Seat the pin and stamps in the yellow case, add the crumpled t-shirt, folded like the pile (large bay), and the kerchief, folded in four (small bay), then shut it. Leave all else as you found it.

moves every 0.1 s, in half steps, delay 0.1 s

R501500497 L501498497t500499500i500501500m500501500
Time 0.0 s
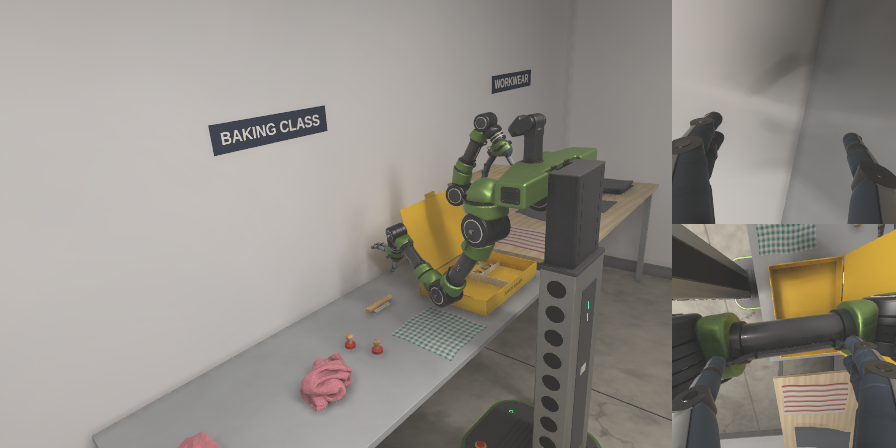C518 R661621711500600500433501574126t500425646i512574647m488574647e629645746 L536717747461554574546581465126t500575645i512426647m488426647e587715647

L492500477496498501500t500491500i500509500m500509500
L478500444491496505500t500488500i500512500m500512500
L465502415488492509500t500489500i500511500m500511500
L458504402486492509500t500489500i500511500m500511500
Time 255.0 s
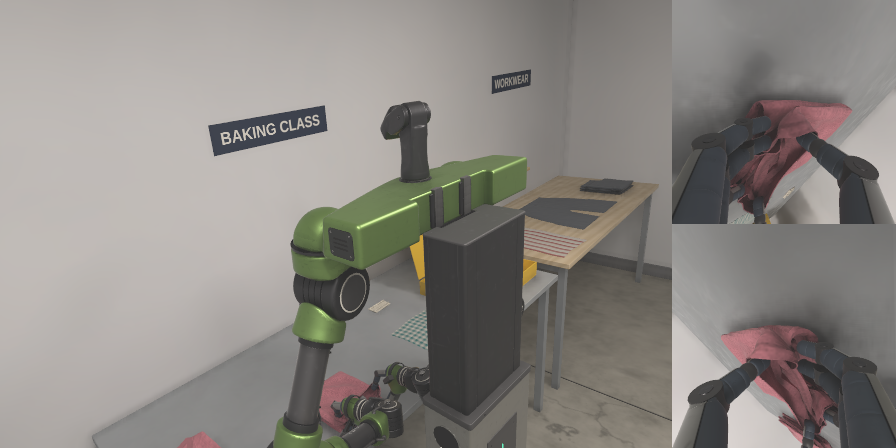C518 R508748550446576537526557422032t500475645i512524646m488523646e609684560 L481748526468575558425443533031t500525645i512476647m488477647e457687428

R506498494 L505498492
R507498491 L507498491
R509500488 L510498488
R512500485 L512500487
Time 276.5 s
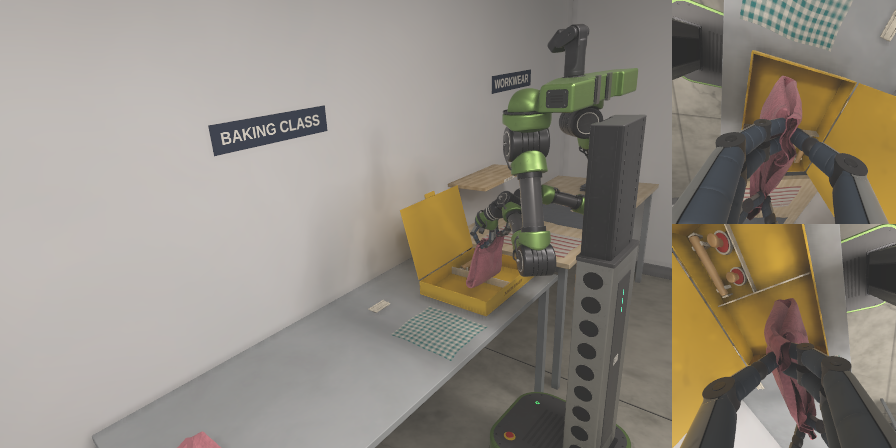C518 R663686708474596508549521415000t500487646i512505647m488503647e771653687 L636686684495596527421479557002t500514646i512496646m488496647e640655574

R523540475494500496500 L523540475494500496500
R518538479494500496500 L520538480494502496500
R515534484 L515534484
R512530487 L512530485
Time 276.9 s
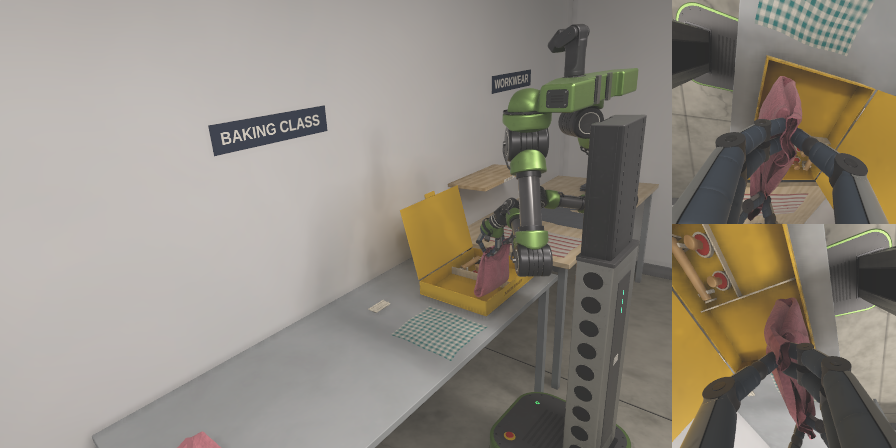C518 R666693703476597505549517415000t500487646i512505647m488503647e774651690 L640693679497597524420483558002t500514646i512496646m488496647e637653572

R507526491 L507526489
R504522494 L504520494
L502512499
L502506499
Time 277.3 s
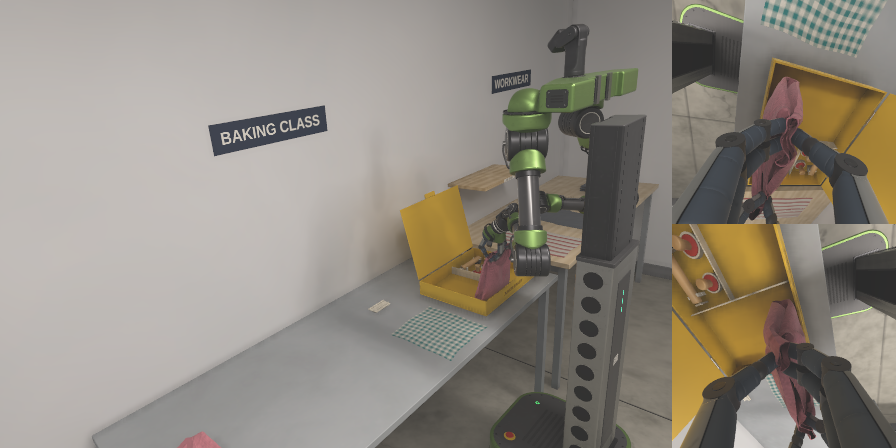C518 R668697702476597505549516415000t500487646i512505647m488503647e775650691 L641697678498597524421484559002t500514646i512496646m488496647e636653571

hold
hold
hold
hold
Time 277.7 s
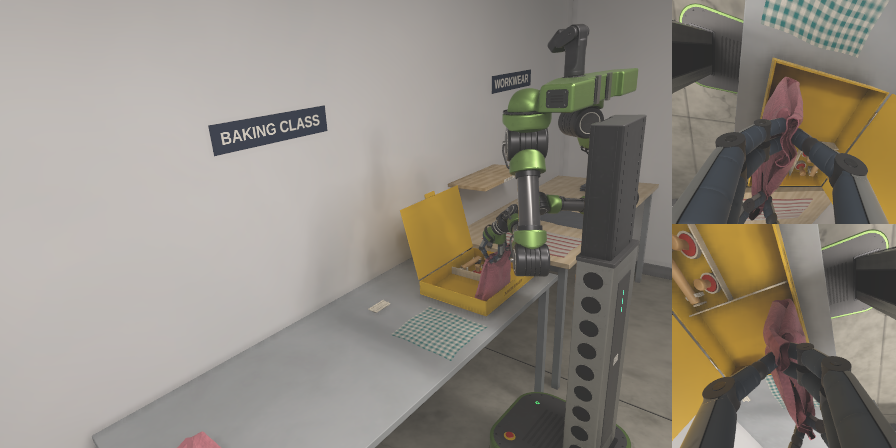C518 R668698702476597505549516415000t500487646i512505647m488503647e775650691 L641698678498597524421484559002t500514646i512496646m488496647e635653571

hold
hold
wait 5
R494506506502500499500 L494506506
R486512514 L486512514501500502500
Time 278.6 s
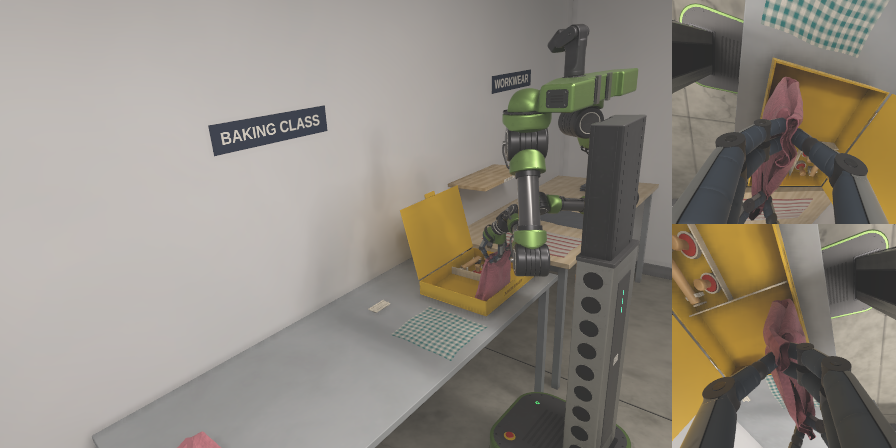C518 R668698702476597505550516415000t500487646i512505647m488503647e775651691 L641698678498597524421484559002t500514646i512496646m488496647e636653571

R478514523 L478514523
R473514527 L474514528
R469514532 L469516532
R469518537 L468518535
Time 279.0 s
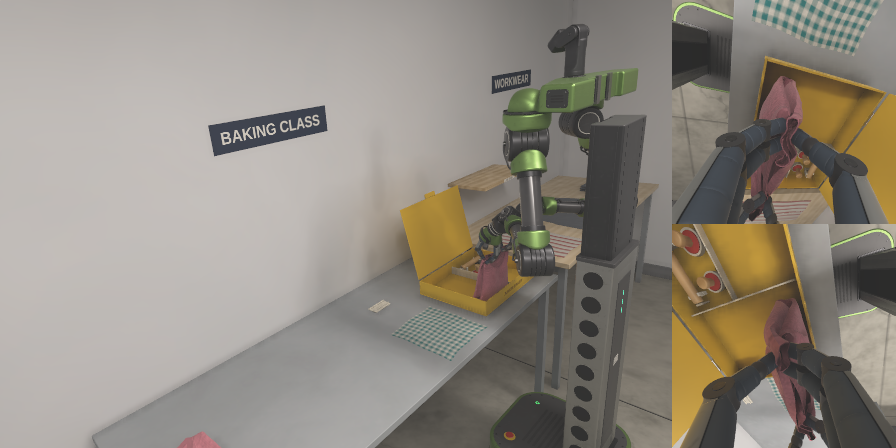C518 R663701707477597505550517415000t500487646i512505647m488503647e771653686 L637701683497597524421483559002t500514646i512496646m488496647e641654574

R467520539 L467520538498500501500
R467524538499500498500 L467522538
R465526538 L465526538497500499500
R465528538499500498500 L465528538
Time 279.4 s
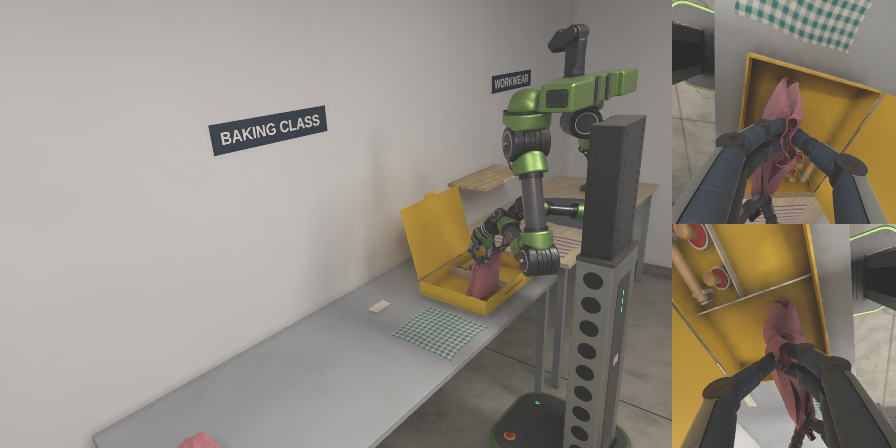C518 R658704712477597505550516415000t500487646i512505647m488503647e766655682 L631704688498597523421484559002t500514646i512496646m488496647e645657578

R465530538497498499500 L464530536499500498500
R467532538 L464532536499500498500
R467534538497500499500 L466534536
R467536538499500498500 L466536536497500499500
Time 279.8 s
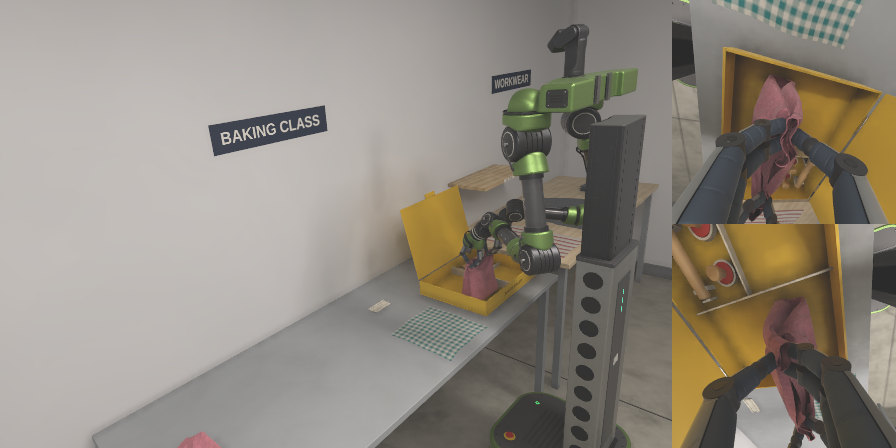C518 R652710719478598503551514415000t500487646i512505647m488503647e757658680 L625710695499598522420486559002t500514646i512496646m488496647e649659586

R465538538499500498500 L467538538497502499500
R464540536499500498500 L465540538497502499500
R465542538497500499500 L466542536497500499500
R467542538497500499500 L466544536499500498500
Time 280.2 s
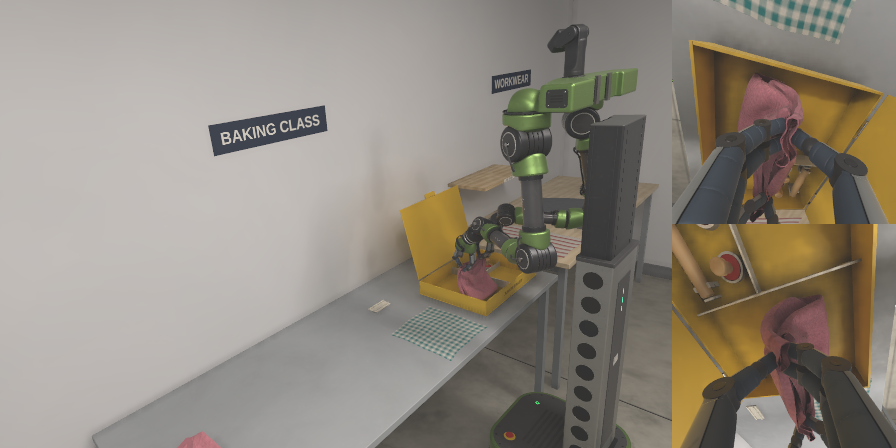C518 R646717726480598502551512415000t500487646i512505647m488503647e748661680 L619717702500598520421488560002t500514646i512496646m488496647e650661594

R467544538497500499500 L466546536499500498500
R466546536499500498500 L467548538499500498500
R468548535499500498500 L468548535497500499500
R468550535499500498500 L468548535497500499500
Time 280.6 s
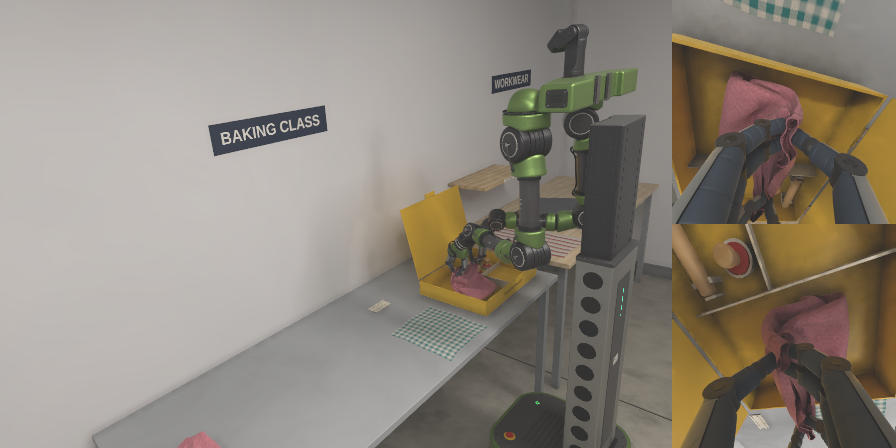C518 R640725733481598501551510415000t500487646i512505647m488503647e739663683 L613725708502598519421490560002t500514646i512496646m488496647e649663603

R470548534497500499500 L469548532497500499500
R473544531 L471544532
R482530519499500498500 L480530520
R491514510
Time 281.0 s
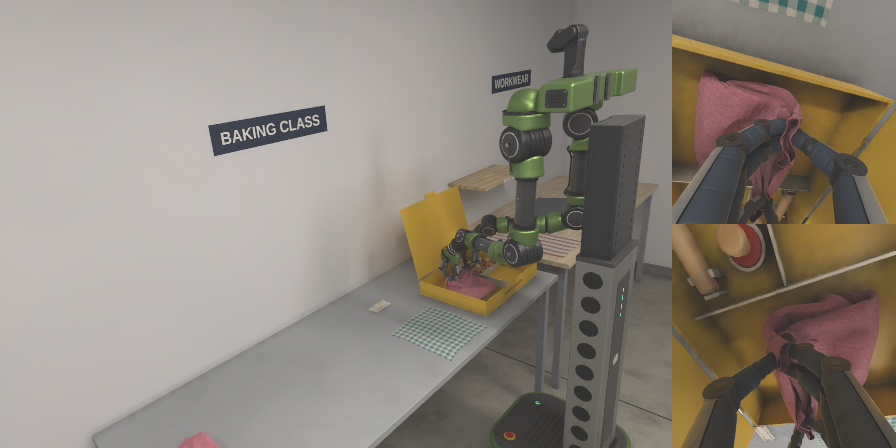C518 R634734739482598499551508415000t500487646i512505647m488503647e729663687 L607734715503598517420492560002t500514646i512495646m488496647e646663614

hold
L503498497500500500500
hold
hold
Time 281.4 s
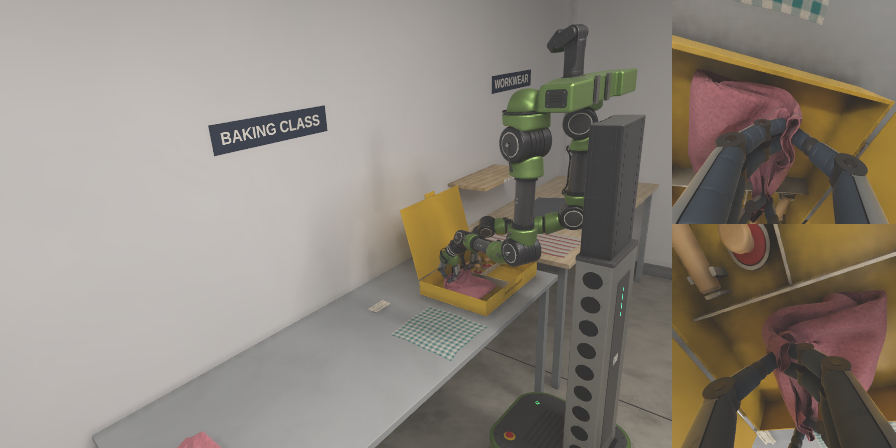C518 R634735739483598499551508415000t500487646i512505647m488503647e728663687 L607735715503598517420492560002t500514646i512495646m488496647e646663614

hold
hold
hold
hold
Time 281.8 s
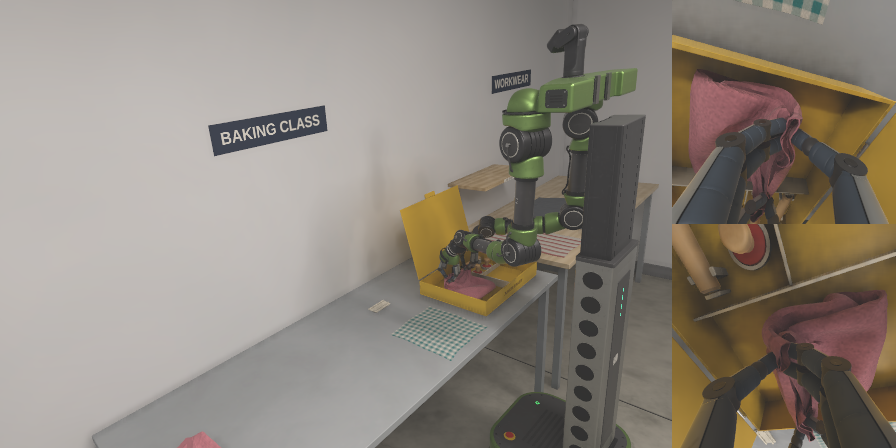C518 R633735739483598499551508415000t500487646i512505647m488503647e728663687 L607735715503598517420492560002t500514646i512495646m488496647e646663614

hold
R512480491 L510480492
R522460484 L520462484
R529442475 L528442477
R531434469 L531434469
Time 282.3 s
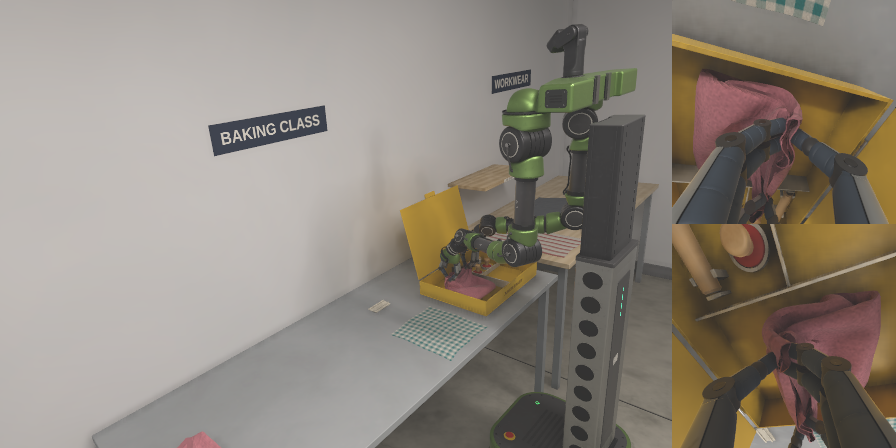C518 R635731738483598499551509415000t500487646i512505647m488503647e732663685 L608731714503598517420492560002t500514646i512495646m488496647e647663611

R532428465 L533426467
R531424463 L534422464
R533422462 L533422462
R533422462 L534424460
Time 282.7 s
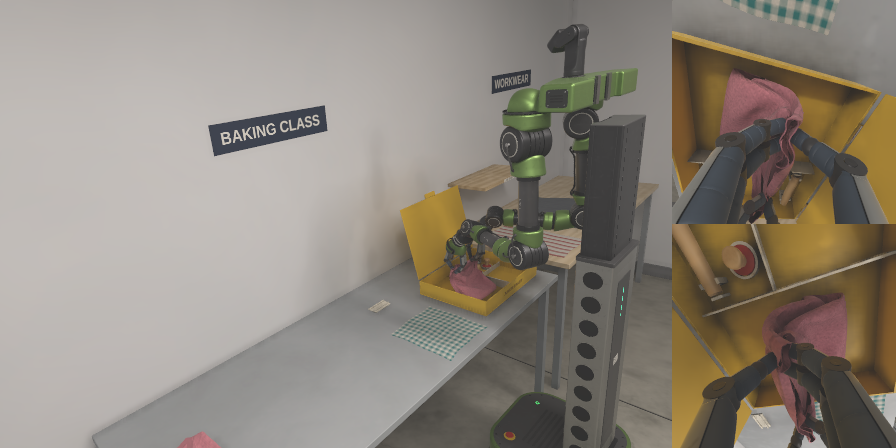C518 R640720733482598500551509415000t500487646i512505647m488503647e738663683 L613720709503598518420491560002t500514646i512495646m488496647e648663605

R536426459 L536426459
R539432456 L538432459
R542442453497498499500 L541442453
R546452449 L544452450497502499500
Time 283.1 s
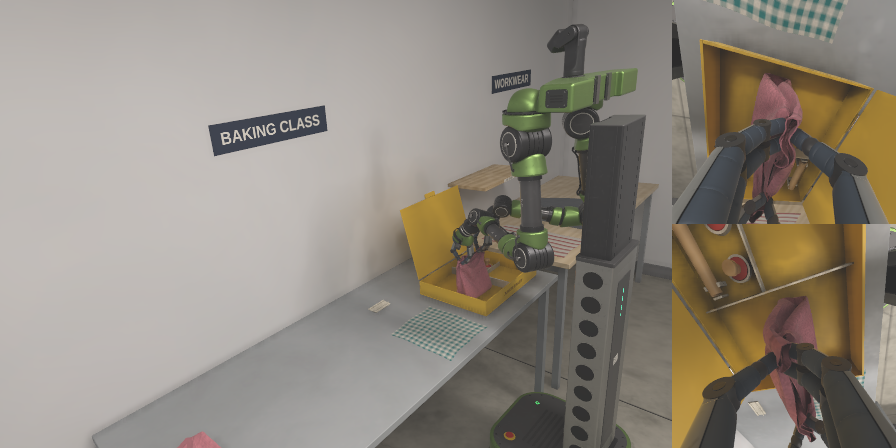C518 R647706725482598500551509415000t500487646i512505647m488503647e747661680 L620706701503598518420491560002t500514646i512495646m488496647e649662595

R548466444 L548466444
R551480441 L551478441
R553490440 L555490440499500498500
R553496440 L555496440
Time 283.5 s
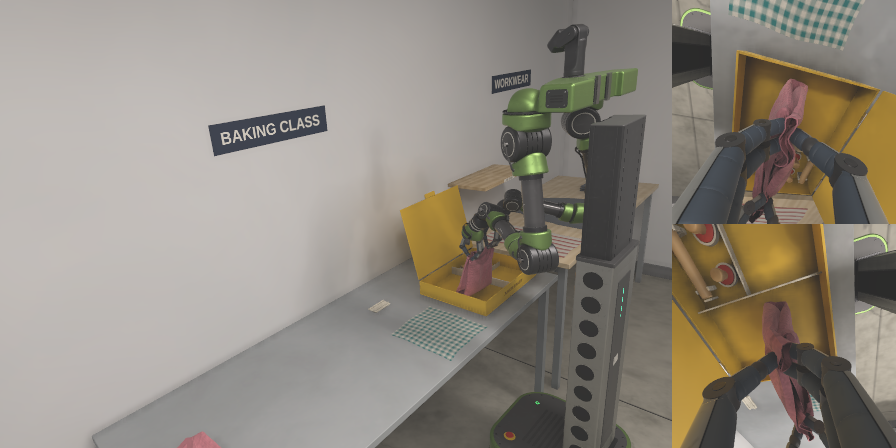C518 R656700716483599499552508415000t500487646i512505647m488503647e758658680 L629700692503599517421492561002t500514646i512495646m488496647e648659585

R552500443 L552500443
R548504444 L547504447
R542506453 L542506453
R538508459 L536508459
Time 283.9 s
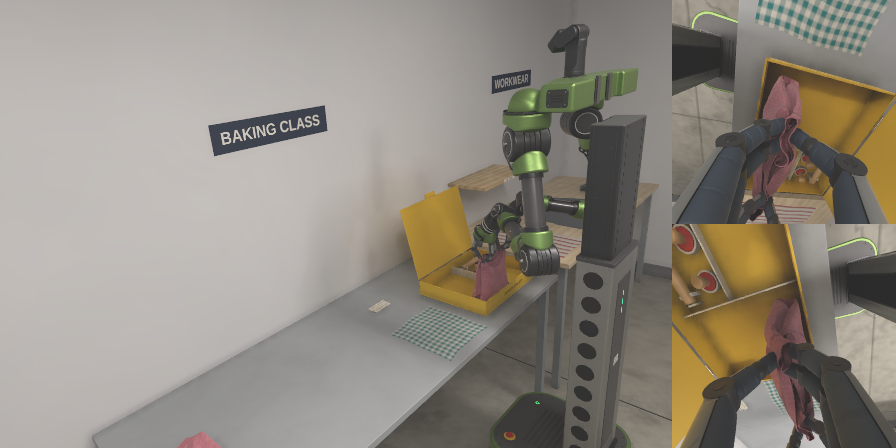C518 R663700707483598499552508415000t500487646i512505647m488503647e767655683 L637700683503599517421492560002t500514646i512495646m488496647e644656577

R530508466 L530508466
R522508473 L523508475
R514506484 L515506484
hold
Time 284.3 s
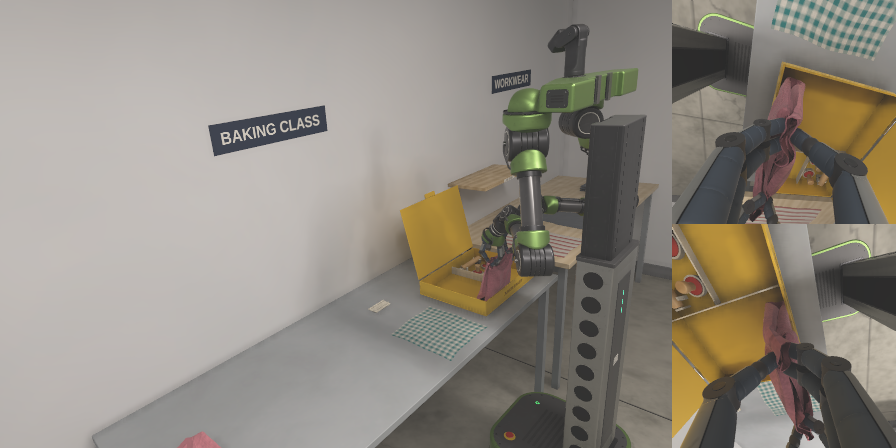C518 R669701701483598499552508415000t500487646i512505647m488503647e774651689 L642701677504599517421493561002t500514646i512495646m488496647e638654572

L501500497
hold
hold
hold
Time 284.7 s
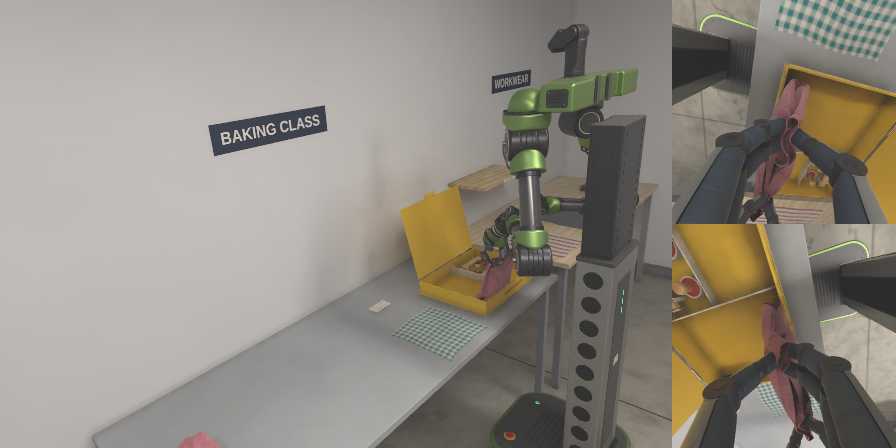C518 R670702700483599499552508415000t500487646i512505647m488503647e774651689 L643702676504599517421493561002t500514646i512495646m488496647e637653572

hold
hold
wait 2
R498512501 L498512501
R494526502 L495526504
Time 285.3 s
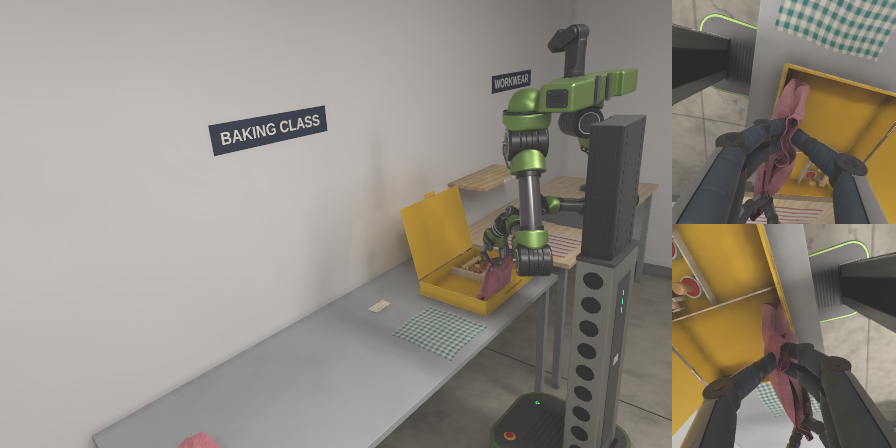C518 R670702700483599498552508415000t500487646i512505647m488503647e774651689 L643702676504599517421493561002t500514646i512495646m488496647e638653572

R490534508497500499500 L490534508499500498500
R486532516497500497500 L486532514497500497500
R479524525496500495500 L478524523497500497500
R475516530496500495500 L472516529495502498500
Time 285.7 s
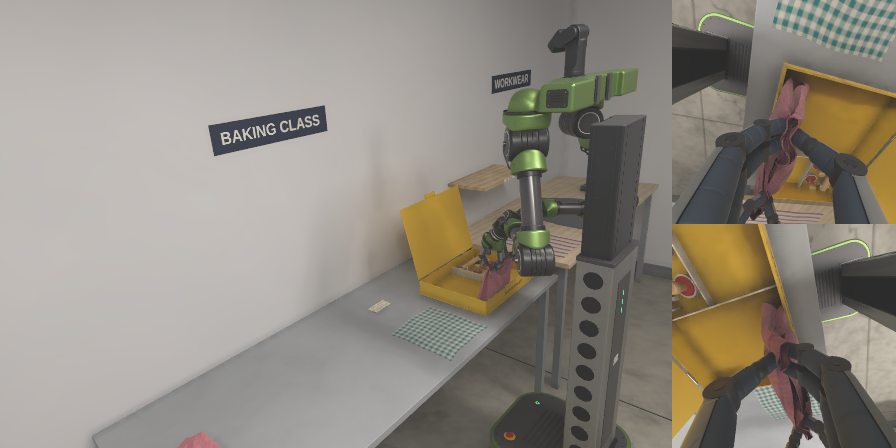C518 R668707702484599497552506415000t500488646i512505647m488503647e771653686 L641707677505599515421495561002t500514646i512495646m488496647e641654573

R468508535 L468508535497502497500
R466502540497500497500 L465502538
R464498541 L464498541497500499500
R463498543497498499500 L462498541497500499500
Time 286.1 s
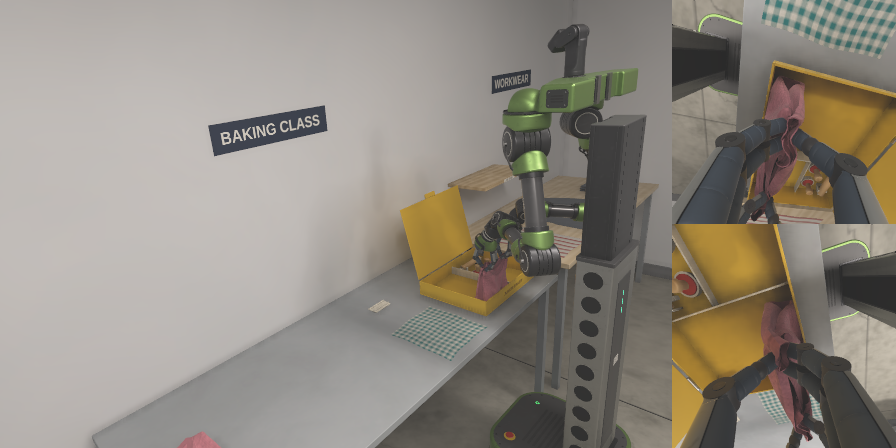C518 R663709708486599495552503415000t500488646i512505647m488503647e763656681 L636709683507599513421497561002t500514645i512495646m488496647e647657580

R462498541 L462500541497500499500
R462500541499500498500 L462502541
R462502541499500498500 L462504541499500498500
R462506541 L462506541499500498500
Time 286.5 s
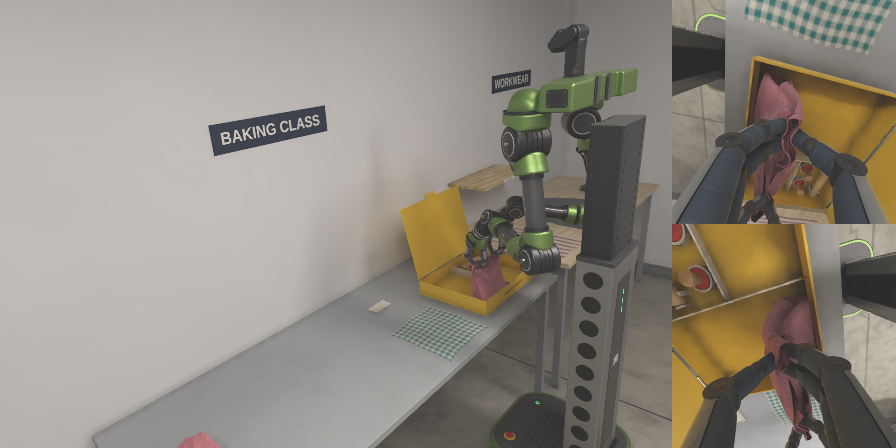C518 R657709714487599493553501415000t500488646i512505647m488503647e756659680 L630709690508599512421499561002t500514645i512495646m488496647e649660587

R462510541499500498500 L462508541
R462514541 L464512541
R464516541500500500500 L463516539
R466520540 L465520538500500500500
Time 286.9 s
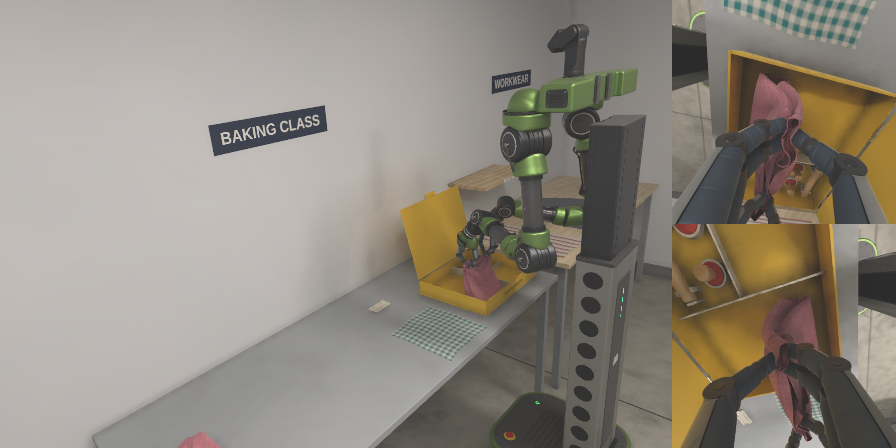C518 R649711723489599492553500415000t500488645i512505647m488503647e744662681 L622711698509599511421500561002t500514645i512495646m488496647e650662598

R467522538 L465522538
R466524536 L467526538
R466528536 L466528536
R468532535 L467532533
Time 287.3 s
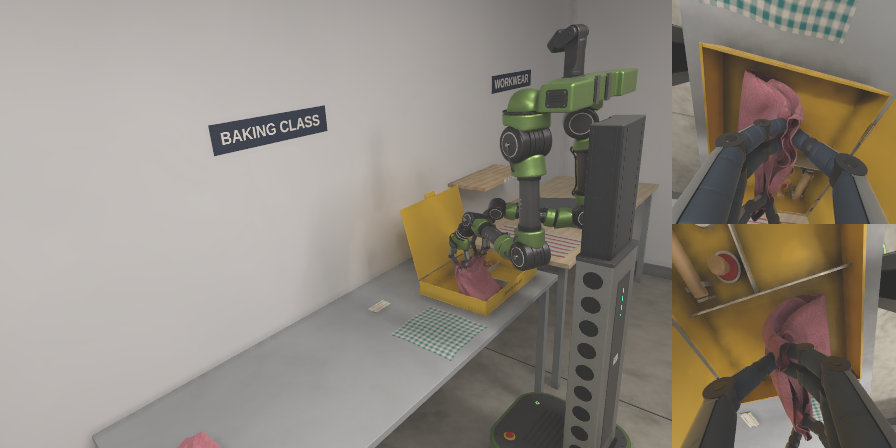C518 R643715729488599492553500415000t500488645i512505647m488503647e738663683 L616715704509599511421501562002t500514645i512495646m488496647e649663604

R469534532 L469536531501500502500
R474534528503500501500 L474534528
R483524519 L483524519
R493512509
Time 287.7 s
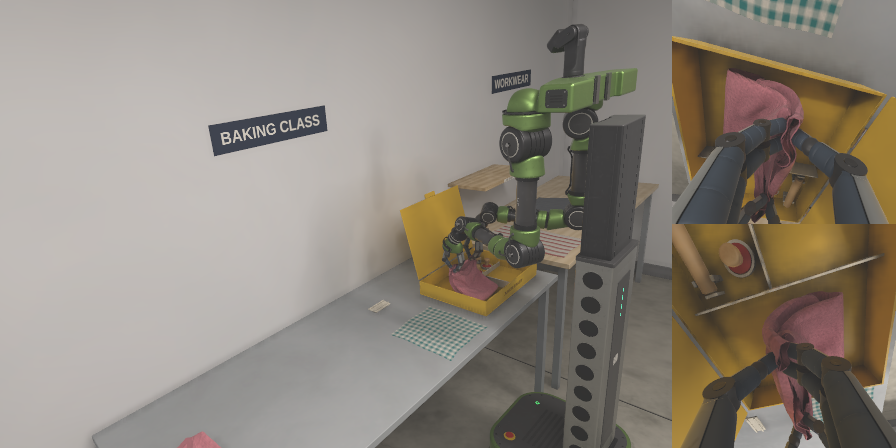C518 R638721735488599492553500415000t500488645i512505647m488503647e731663686 L611721710509599511421500562002t500514645i512495646m488496647e647663611

L498502501503500501500
hold
hold
hold
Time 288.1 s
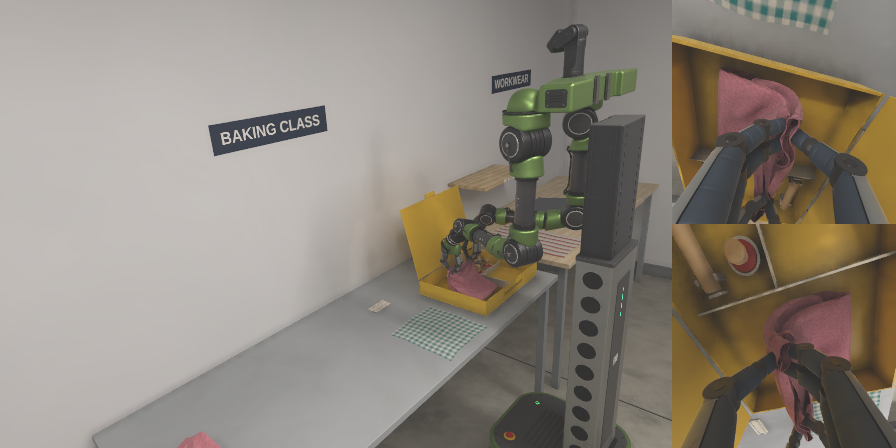C518 R637723736488599493553501415000t500488645i512505647m488503647e730663686 L610723712508599512421499562002t500514645i512495646m488496647e646663612

hold
hold
L502498499
hold
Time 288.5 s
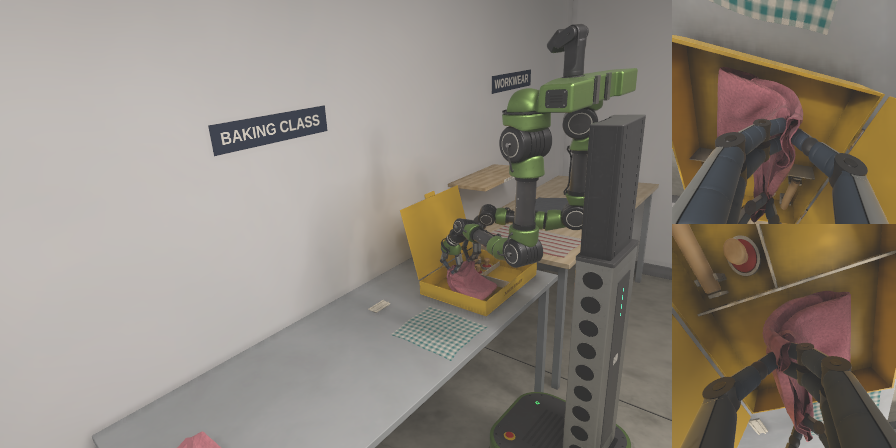C518 R637723736488599493553501415000t500488645i512505647m488503647e730663686 L609723712508599512421499562002t500514645i512495646m488496647e646663612

hold
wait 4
R493512509 L493512509499500503500
R483526519503500501500 L483526519
R475536526 L477536525501500504500
